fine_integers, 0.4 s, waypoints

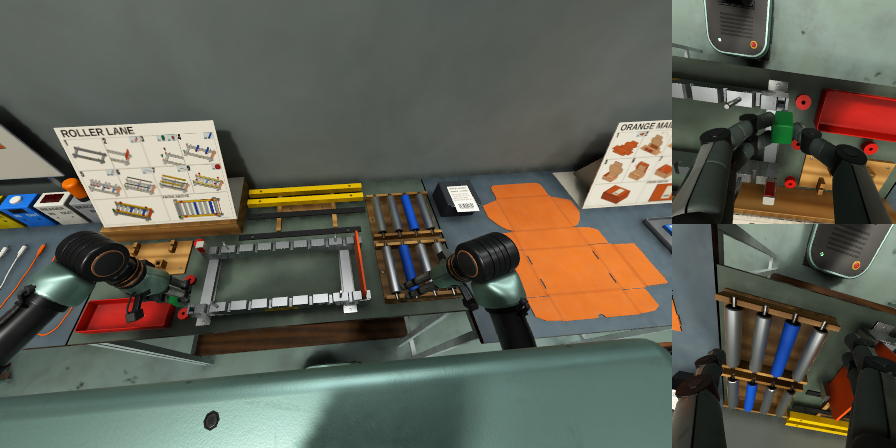R 333 -269 130, 21 0 -98, -30 95 -7, 126, tips 0 -75 146, 12 74 147, -12 74 147. L 340 377 125, 0 -3 -100, -8 100 -3, 15, tips 0 15 145, 12 -17 146, -12 -17 146. Base. Camera 122 -5 731, 56 -5 -83, -8 -100 0
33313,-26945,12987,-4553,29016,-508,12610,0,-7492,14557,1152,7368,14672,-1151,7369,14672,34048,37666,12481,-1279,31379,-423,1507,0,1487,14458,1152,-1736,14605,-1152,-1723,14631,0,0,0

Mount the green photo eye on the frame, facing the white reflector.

33305,-26951,12982,-4551,29013,-487,12610,0,-7487,14560,1152,7360,14675,-1152,7360,14675,33430,36643,11478,-183,31423,-431,13,0,-1709,12559,1152,829,13342,-1151,972,13347,8,9,1
